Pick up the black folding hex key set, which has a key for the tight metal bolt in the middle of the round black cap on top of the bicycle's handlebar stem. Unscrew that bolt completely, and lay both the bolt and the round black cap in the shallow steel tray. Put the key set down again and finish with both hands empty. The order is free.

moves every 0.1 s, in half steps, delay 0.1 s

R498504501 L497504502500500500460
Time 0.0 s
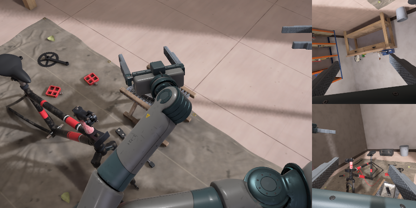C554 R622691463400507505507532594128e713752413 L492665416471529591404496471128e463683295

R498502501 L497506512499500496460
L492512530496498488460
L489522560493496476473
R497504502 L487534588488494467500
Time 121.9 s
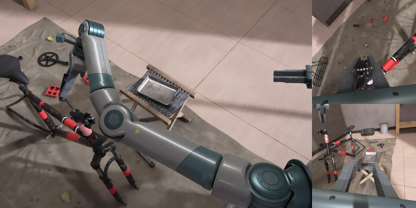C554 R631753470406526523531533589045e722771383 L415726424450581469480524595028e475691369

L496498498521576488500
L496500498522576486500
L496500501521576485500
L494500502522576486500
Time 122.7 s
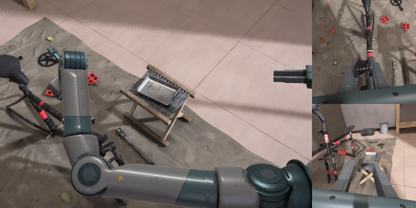C554 R631753470406526523531533589045e722771383 L414725424462588529560499580028e461689328

L494502502525576487500
L492500503527576486500
L492502503527576486500
L491502504527574486500
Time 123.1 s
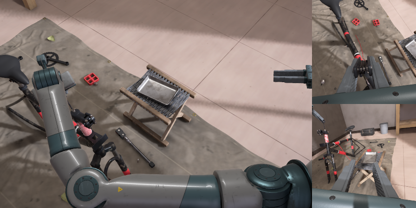C554 R631753470406526523531533589045e722771383 L413726424487585551587484547028e461685317

L492504506525572487500
L493504505522564489500e500522576
L496504505519554492500
L500504503513538493500
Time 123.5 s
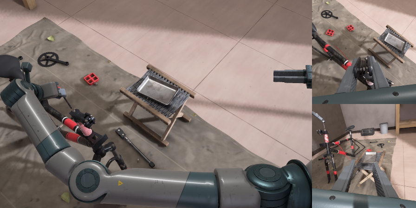C554 R631753470406526524531533589045e722771383 L412726424516577562596473509028e461688323

L501506502508524497500
hold
hold
hold
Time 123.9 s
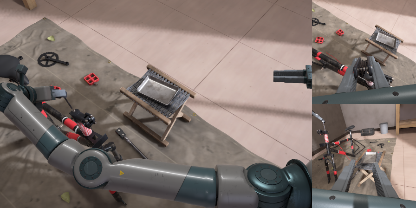C554 R631753470406526524531533589045e722771383 L413726424526574563596471494028e462689333

hold
L498510501502504499500
L500514503503508498500
L501518502503510498500
L501518502
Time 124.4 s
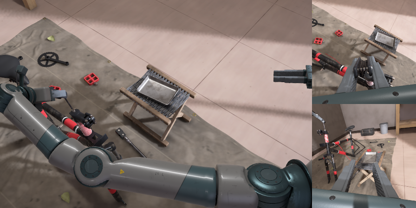C554 R631753470406526524531533589045e722771383 L413727424528573563595471491028e462689334

L501516502
L502514499
L502514499
L500514497
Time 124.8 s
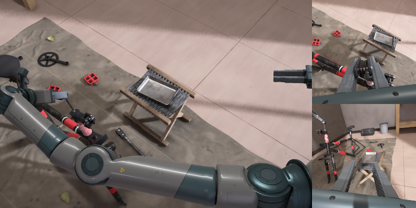C554 R631753470406526524531533589045e722771383 L413729424530572562595471489028e463690336

hold
hold
hold
L496506501494488502500
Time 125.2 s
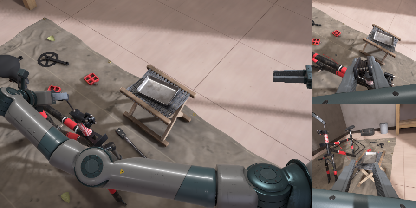C554 R631753470406526524531533589045e722771383 L414729424530572562595470489028e462691335

L496506501491476504500
L496504498486458508500
L498504497484444512500
L500504497480436514500
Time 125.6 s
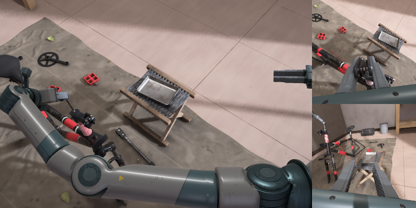C554 R631753470406526523531533589045e722771383 L413729424519576562596472504028e461690328

L500504497479432515500
L502504496478430514500
L500506497478428514500
L500506497478428514500
